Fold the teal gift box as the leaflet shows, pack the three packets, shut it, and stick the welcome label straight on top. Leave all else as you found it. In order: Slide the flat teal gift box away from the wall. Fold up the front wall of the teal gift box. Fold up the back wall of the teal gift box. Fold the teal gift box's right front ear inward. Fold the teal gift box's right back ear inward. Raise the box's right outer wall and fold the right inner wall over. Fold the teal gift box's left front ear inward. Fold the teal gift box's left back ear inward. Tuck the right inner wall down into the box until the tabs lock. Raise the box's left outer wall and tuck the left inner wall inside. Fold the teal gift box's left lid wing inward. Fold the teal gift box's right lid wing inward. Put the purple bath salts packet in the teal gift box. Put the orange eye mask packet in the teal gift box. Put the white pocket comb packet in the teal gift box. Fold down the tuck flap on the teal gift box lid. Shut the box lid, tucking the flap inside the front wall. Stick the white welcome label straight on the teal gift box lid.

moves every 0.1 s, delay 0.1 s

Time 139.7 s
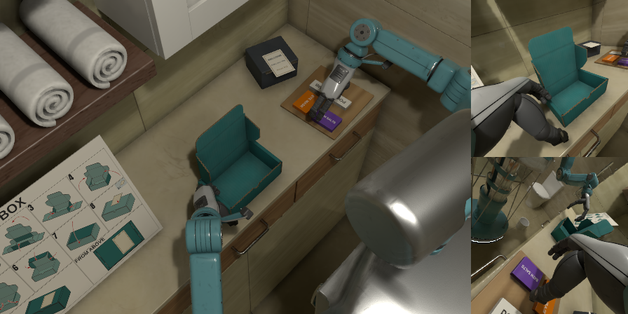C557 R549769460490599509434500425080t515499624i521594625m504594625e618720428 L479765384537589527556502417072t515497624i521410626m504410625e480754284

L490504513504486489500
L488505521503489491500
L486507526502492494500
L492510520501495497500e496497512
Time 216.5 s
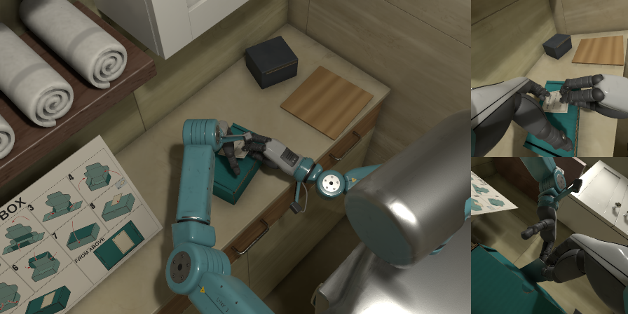C557 R495764423426548548460412526000t515543624i521553625m504554626e612752400 L485761418530595488518482403096t516509624i521398625m504398626e472720329

L500513500
L500513500
L500513500
R500500500 L500513499m500499500
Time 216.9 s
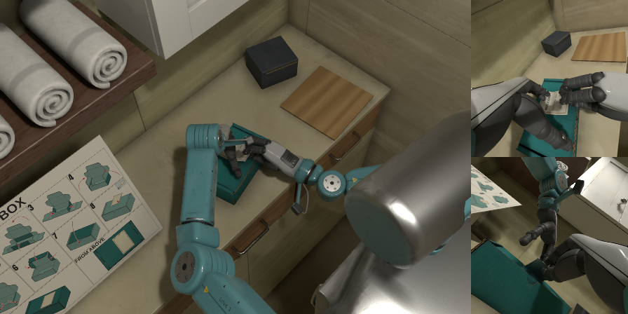C557 R496767422428551547457414528000t515543624i521553625m504554626e613752400 L486766419530595489518483403095t516509624i521398625m504399625e474722329

Lm500497500
Lm499496501
Lm499495501
Lm499494502
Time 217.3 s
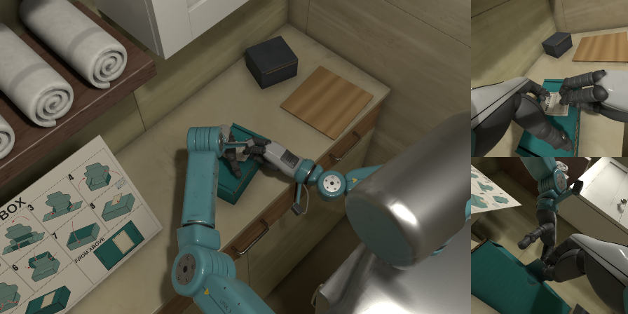C557 R496767422428551547457414528000t515543624i521553625m504554626e612752400 L486767420529595491518486403094t516509624i521398625m505401624e474723328

R500499501t500505498i500496498m500498499 Lm499493502
R499496501t500501500i500499500m500499500 Lm498492502
R500494501t500499500i500501500m500501500
R501494500t500499500i500502500m500502500 Lm498491501
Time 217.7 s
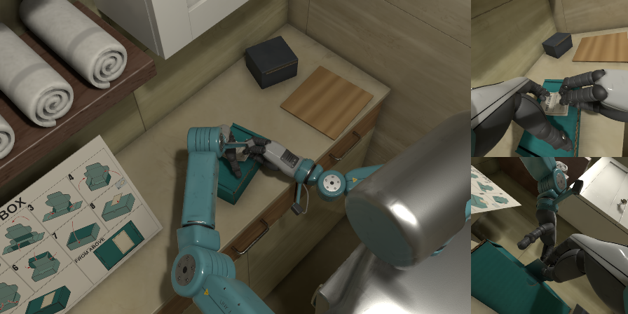C557 R495766422428551547457414528000t515542624i521554625m504554626e612752400 L486767420529595492518486403094t516509624i521398625m505401625e474723328

R504495499t500499499i500503500m500503500 Lm498490501
R507495496t500499499i500504500m500504500 Lm498489501
R513495493t500494499i500509501m500508500e513496502 Lm498488500
R519496489t500493498m500508499 Lm496486500
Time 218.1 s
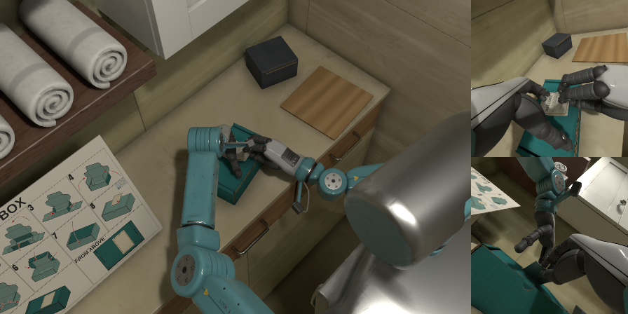C557 R496764422428551547457414528006t515535625i521556625m504557626e614752400 L486767420529595492518486403094t516509624i521398625m506402626e474723328

R525494488499498498500t500495497
R532491492497496494500t500495498i500502500 Lm495489499
R533487501495495492500 L499507497m494490499
R530482510495494491500t501498500 L500499496m494491499e497495501
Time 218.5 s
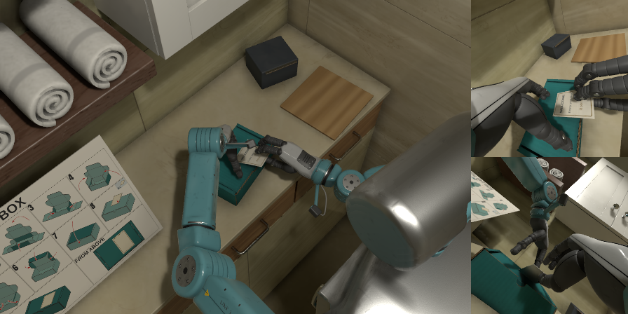C557 R507761417429554544453416528021t515528623i521564626m504564625e624747402 L487767420529595492517486402096t516509624i521398625m506397626e474723328

R523480513496495492500t501500501 L506494493496499499500m494492499e495496498
R515484510497496494500 L515493489m496496499
R509490505t500502501 L518497489m501505500
L510506493m504508500
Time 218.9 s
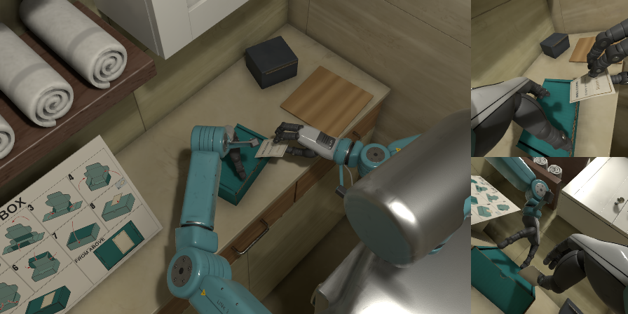C557 R517755421432565535442424529023t515526623i521564625m504565625e635733412 L490765417530595489518483403096t516509624i521398625m500388625e472723327

R500500501t500502501 L503513498m504508500
Rt500502501 L500516500
L500515499
Lm500501502
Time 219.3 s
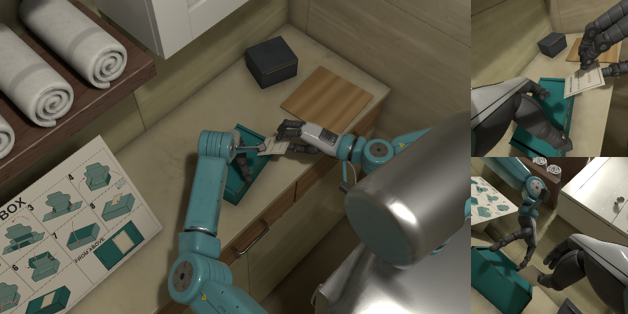C557 R518753422433565535442424529021t516529625i521564625m504565625e636731412 L492767416530595491519485403096t516509624i521398625m504398624e472726325

L502507497
L504497496
Rt499501499 L511491492m499500502
L519491488
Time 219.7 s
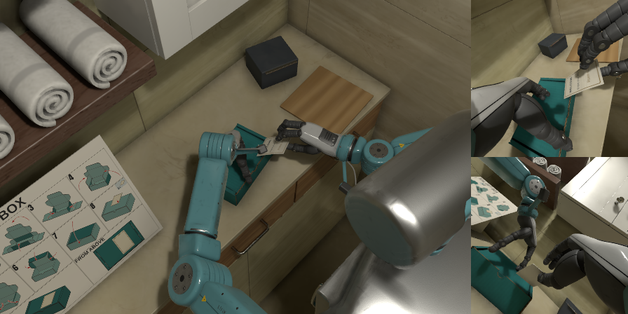C557 R518754422433565535442424529020t516529625i521564625m504565625e636731412 L492767415529595491519485403096t516509624i521398625m504397625e472726325

L518497488
L510507493m500500499
Rt500499500 L502513499
L500516500
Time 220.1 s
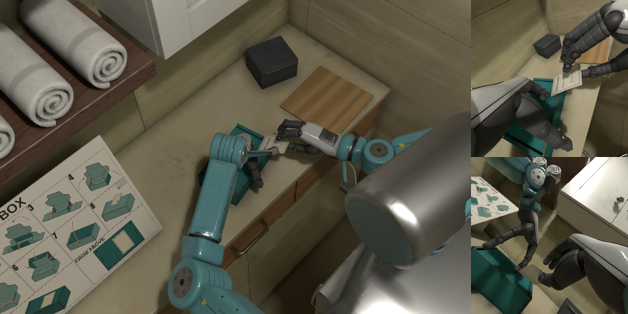C557 R518754422433565535442424529019t515530624i521564625m504565625e636731412 L499766411530595489518483403096t516509624i521398625m504398626e472728323

L500515499
Lm500497501
Lm499496502
Lm499495502
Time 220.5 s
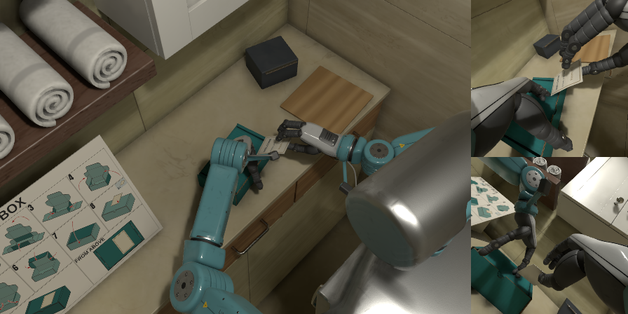C557 R518753421433565535442424529020t515529624i521564625m504565625e636731412 L498768412529595492519486403094t516509624i521398625m505401624e472729322

Lm499494502
Rt500499501 Lm498493502
Lm498492502
R500501502 Lm498491502
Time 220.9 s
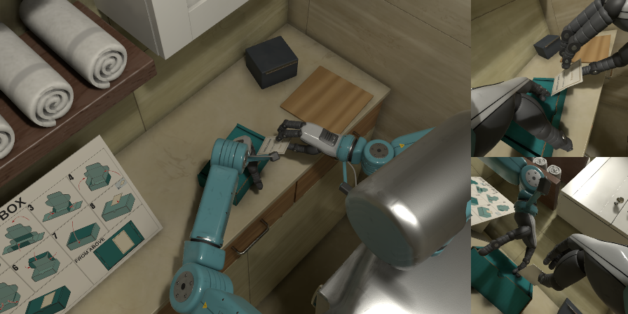C557 R518753421433565535442424529020t515529624i521564625m504565625e636731412 L498768412529595492519487403094t516509624i521398625m505401624e472729322

R500501503t501500500
R499501503t501501500 Lm498490502
Lm498489501
Lm498488501
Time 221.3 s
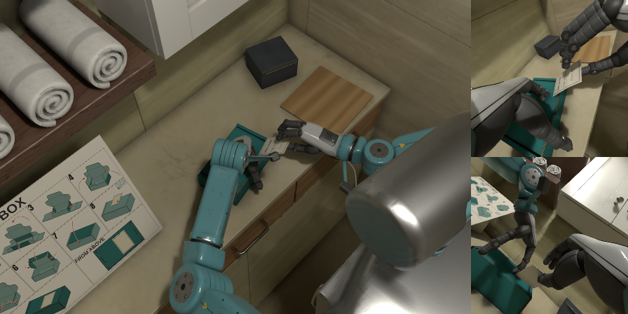C557 R518754422433565535442424529021t515529625i521564625m504565625e636731412 L498767412529595493519487403094t516509624i521398625m505401625e472729322

Rt500500499
Rt500500499 Lm498487500
Lm498486499
hold
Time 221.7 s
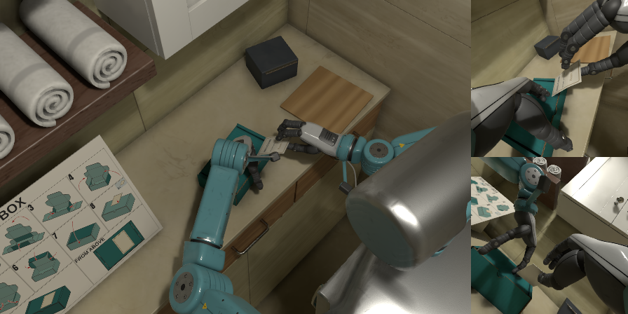C557 R518754422433565535442424529020t515529624i521564625m504565625e636731412 L499767412529595493519487403094t516509624i521398625m504401626e472729322

Lm498485499
L500513499
L496501499m498484498
R499501502 L490486499
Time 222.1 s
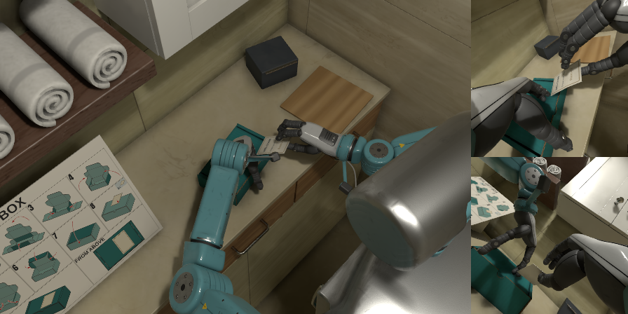C557 R518753422433565535442424529020t515529624i521564625m504565625e636731412 L499767412529595493519487403095t516509624i521398625m504400626e472729322

R490501501 L478478501
R479500498500502500500t500500501 L469477500m500505500
R472500498500504499500e470519501 L463482498m501511501
R470501500500504499500e467517501 L462487499m502511501
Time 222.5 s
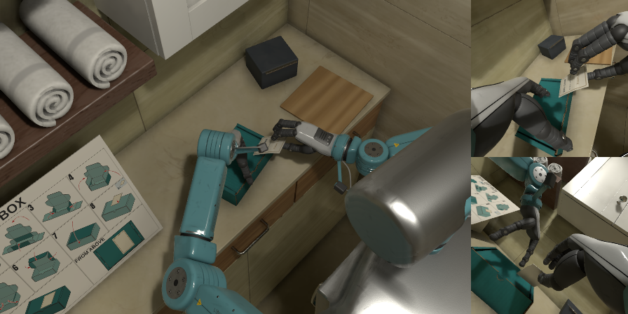C557 R512754422433565536442424530020t515529624i521564625m504565625e628737412 L489759411530595489518483403096t516509624i521398625m503389625e467723322

R471503503500503500500e469516499 L469490500
R472504505500503500500e470514497 L478492500
R474505506500503500500t499500500e472512497 L488496499m500501500
R476504507500503500500e474509498 L495499500
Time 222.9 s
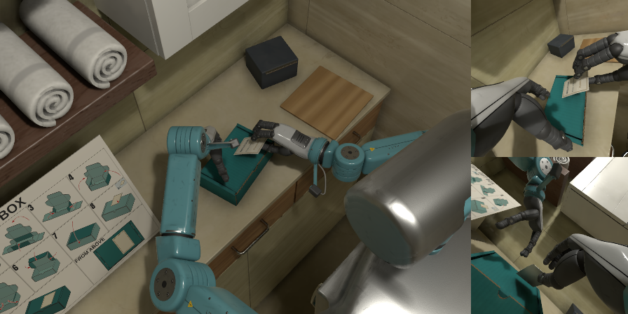C557 R500755423436565540443424533020t515529625i521564625m504565625e615743411 L477755410530595488518482403096t516509624i521398625m504397625e464720321

R481504507500503500500t499500499
R486503506
R493502503500501500500t500500499
hold
